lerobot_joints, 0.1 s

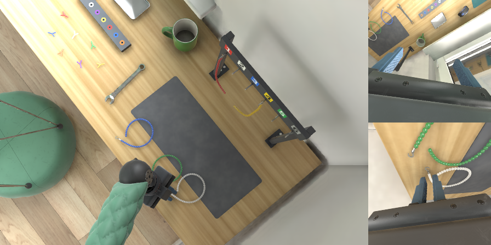R joints 95 25 -127 101 -125 67 -59, 807 -109 27, 44 -25 -87, 48 88 -1, 14. L joints -15 129 26 105 128 -85 29, 663 441 590, 0 0 -100, 0 100 0, 110. Torso joints 735. Camera 836 -13 1200, -1 11 -99, 99 11 0
{"right_j1.pos": 94.7, "right_j2.pos": 25.0, "right_j3.pos": -127.3, "right_j4.pos": 101.4, "right_j5.pos": -125.2, "right_j6.pos": 66.7, "right_j7.pos": -59.0, "right_grip.pos": 13, "left_j1.pos": -15.4, "left_j2.pos": 129.3, "left_j3.pos": 26.3, "left_j4.pos": 105.5, "left_j5.pos": 127.7, "left_j6.pos": -85.5, "left_j7.pos": 28.6, "left_grip.pos": 100, "t1.pos": 735.4}

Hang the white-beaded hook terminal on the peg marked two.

{"right_j1.pos": 94.0, "right_j2.pos": 24.8, "right_j3.pos": -127.4, "right_j4.pos": 100.9, "right_j5.pos": -125.8, "right_j6.pos": 66.5, "right_j7.pos": -58.4, "right_grip.pos": 13, "left_j1.pos": -15.3, "left_j2.pos": 129.3, "left_j3.pos": 26.3, "left_j4.pos": 105.5, "left_j5.pos": 127.7, "left_j6.pos": -85.5, "left_j7.pos": 28.6, "left_grip.pos": 100, "t1.pos": 735.4}
